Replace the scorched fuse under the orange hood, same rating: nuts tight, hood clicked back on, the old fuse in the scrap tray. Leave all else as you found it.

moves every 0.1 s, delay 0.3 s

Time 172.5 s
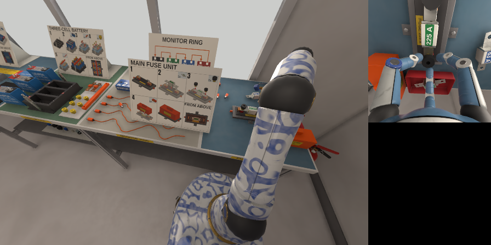C553 R603620367500600500552500585033t500476647i521512646m479512647e554549302

R500499500500443500500
R500499500500443501500
R500500500499442501500
R500500500499443500500
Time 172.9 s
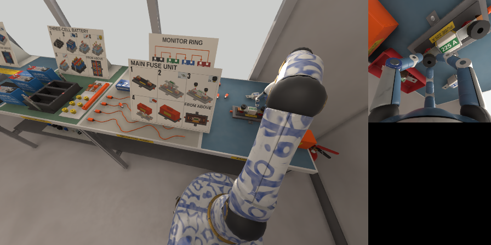C553 R603620367500600500468500595033t500476647i521512646m479512647e558548300

R500500500500443500500
R500500500500443501500i500499500
R500500500500443501500
R500500500500443500500e504500497
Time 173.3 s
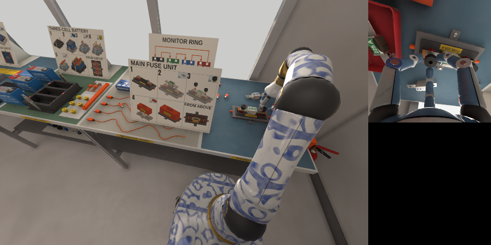C553 R603620367500600500407500536033t500476647i521513647m479512647e561548298

R500499500500446500500
R499499500500467500500
R500499500500489500500
R500500500500498500500
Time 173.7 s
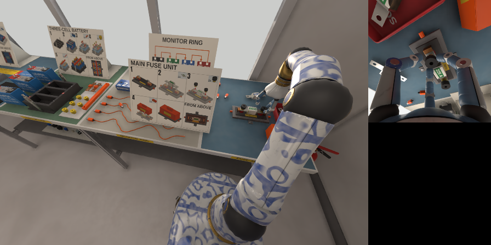C553 R603620367500600500412500452033t500476647i521512647m479512647e564547296

hold
hold
Rt500503500i497499500m503498500
Rt500505500i496497500m504497500
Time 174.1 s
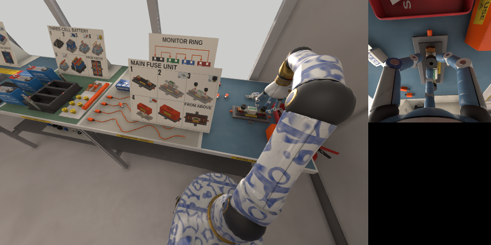C553 R603620367500600500430500428033t500476647i521512647m479512647e565547296

Rt500505500i496497500m505497500
Rt500505500i500500499m505497500
Rt500505500m501500500
Rt500505500i500500499m500500499
Rt500505500
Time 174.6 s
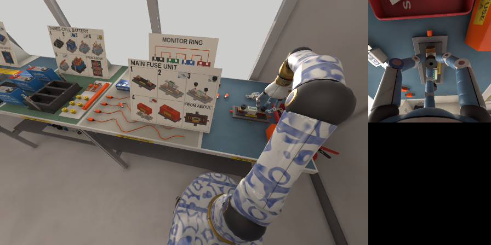C553 R603620367500600500430500428026t500480647i519511647m482510647e565547296

Rt500502499i496498499m506496498
Rt500506496i491495496m512493495
Rt500507496i490494496m513493495
R500500500500504500500
R501499500500525500500m511495495
R501499499500547500500
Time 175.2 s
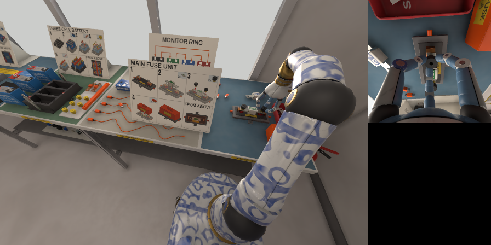C553 R603620367500600500430500429022t500485646i519511646m483509647e565547296

R500499499500557499500i489496496m511493495
R500499500500559499500t500508496i487495495m512492494
R500499500501559499500t500510495i486495494m513492493
R499499500501559500500i485495493
